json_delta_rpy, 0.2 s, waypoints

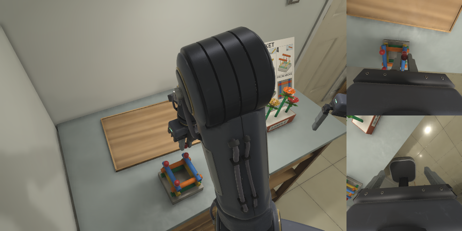R 441 -58 1049, 0 0 -100, 0 -100 0, 110. L 305 384 966, 0 0 -100, 69 -72 0, 17. Base. Camera -128 320 1557, 67 17 -72, 28 -96 4

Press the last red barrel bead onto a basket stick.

{"right": {"position": {"x": 0.1, "y": 0.3, "z": 0.0}, "rotation": {"roll": 0.1, "pitch": -0.1, "yaw": 0.0}}, "left": {"position": {"x": -36.6, "y": -35.4, "z": 4.3}, "rotation": {"roll": -0.2, "pitch": 0.3, "yaw": 0.0}, "grip": 0.00}}
